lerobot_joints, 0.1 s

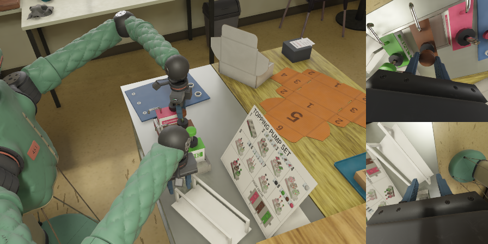R joints 119 61 -108 121 -75 89 -42, 638 -301 202, 0 0 -100, -99 -17 0, 46. L joints 101 36 -89 110 100 -94 -129, 701 64 195, 1 0 -100, 39 92 0, 38. Torso joints 526. Camera 597 -959 1082, 8 73 -68, 99 -16 -6
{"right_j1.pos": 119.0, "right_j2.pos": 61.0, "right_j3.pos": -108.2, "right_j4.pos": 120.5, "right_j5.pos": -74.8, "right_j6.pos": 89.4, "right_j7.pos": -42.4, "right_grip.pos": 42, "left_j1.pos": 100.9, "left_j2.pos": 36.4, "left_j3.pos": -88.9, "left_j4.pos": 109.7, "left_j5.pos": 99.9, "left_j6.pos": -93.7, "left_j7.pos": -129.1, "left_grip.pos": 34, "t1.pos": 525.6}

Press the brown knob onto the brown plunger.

{"right_j1.pos": 119.1, "right_j2.pos": 60.9, "right_j3.pos": -108.1, "right_j4.pos": 120.3, "right_j5.pos": -74.6, "right_j6.pos": 89.6, "right_j7.pos": -42.5, "right_grip.pos": 42, "left_j1.pos": 99.7, "left_j2.pos": 36.4, "left_j3.pos": -89.7, "left_j4.pos": 109.8, "left_j5.pos": 99.3, "left_j6.pos": -92.9, "left_j7.pos": -129.2, "left_grip.pos": 26, "t1.pos": 523.3}
